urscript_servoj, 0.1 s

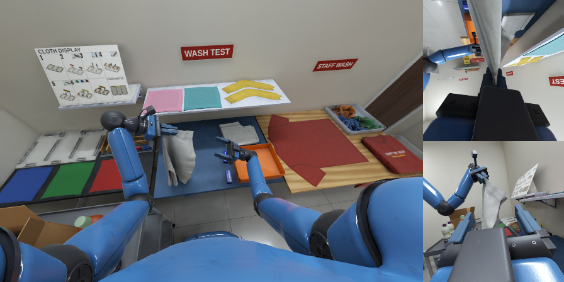R joints 9 17 57 114 -97 -104, 545 -86 1137, 14 89 43, 99 -15 0, 92. L joints 10 26 117 60 -114 119, 544 115 1283, 25 -76 -60, 96 10 27, 9. Torso joints 833. Base. Head -6 52. Camera 106 -8 1752, 61 -7 -79, -11 -99 0
servoj([0.1601, 0.3026, 0.9998, 1.9960, -1.6930, -1.8148]) # right
rq_move(5) # right
servoj([0.1659, 0.4510, 2.0427, 1.0391, -1.9864, 2.0833]) # left
rq_move(230) # left
set_torso([0.833])
set_base([0.000, 0.000, 0.0000])
set_head([-0.1058, 0.9064])

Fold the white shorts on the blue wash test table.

servoj([0.1602, 0.3019, 1.0008, 1.9960, -1.6931, -1.8146]) # right
servoj([0.1658, 0.4517, 2.0447, 1.0387, -1.9880, 2.0830]) # left
rq_move(241) # left
set_head([-0.1047, 0.9077])
